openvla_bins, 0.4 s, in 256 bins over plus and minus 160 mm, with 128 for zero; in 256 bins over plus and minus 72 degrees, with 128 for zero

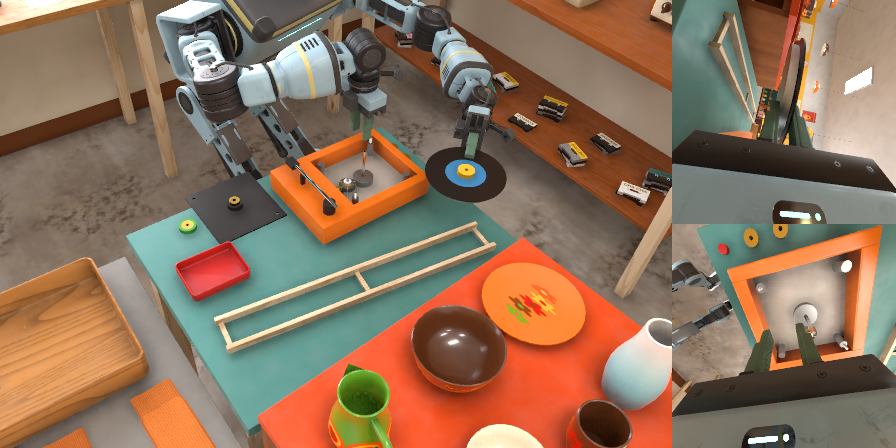R 58 -218 1454, -1 69 73, 57 60 -56, 33. L 297 -149 1401, -27 69 -67, 3 -69 -73, 13. Camera 1030, 3 -69 -72

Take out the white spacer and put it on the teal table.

107 179 110 128 127 128 76 128 128 128 128 128 128 0
